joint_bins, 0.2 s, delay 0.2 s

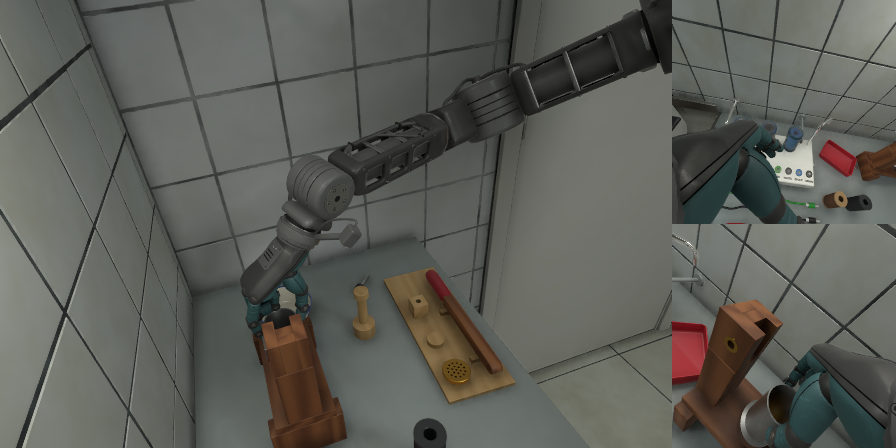R joints 54 36 -54 68 51 -55 14, 708 -269 172, -1 0 -100, 98 20 -1, 29, tips 15 16 124, 15 77 125, 6 44 69, -10 40 61. L joints 34 50 -13 114 69 -90 71, 526 249 382, -10 -67 -74, -88 -29 38, 96, tips 15 12 123, 21 -106 124, 4 -106 125, -13 -107 122. Torso joints 534. Base. Camera 713 205 648, -19 -81 -55, -95 29 -10

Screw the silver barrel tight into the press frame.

131 108 129 117 88 85 202 39 128 128 128 128 128 128 128 128 127 128 129 127 128 128 128 128 128 128 128 255 128 128 128 128 128 128 128 128 128 128 128 128 128 128 128 128
